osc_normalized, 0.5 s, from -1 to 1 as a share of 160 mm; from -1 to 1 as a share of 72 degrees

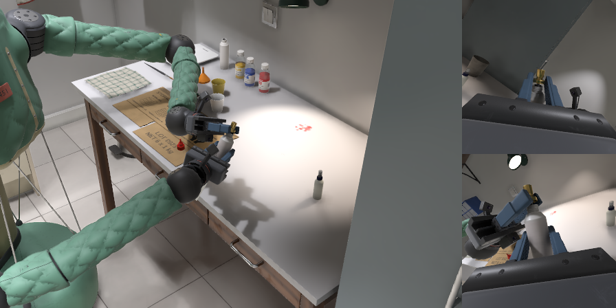R 829 -73 187, 26 96 -11, 93 -28 -22, 37. L 845 -56 244, 84 -47 27, -54 -72 44, 23. Camera 1090 -1217 1014, -17 80 -58, 98 21 1

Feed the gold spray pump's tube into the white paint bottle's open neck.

[0.000, 0.000, 0.000, 0.000, 0.000, 0.000, 0.39, -0.013, -0.013, -0.041, 0.000, 0.000, 0.000, 0.65]
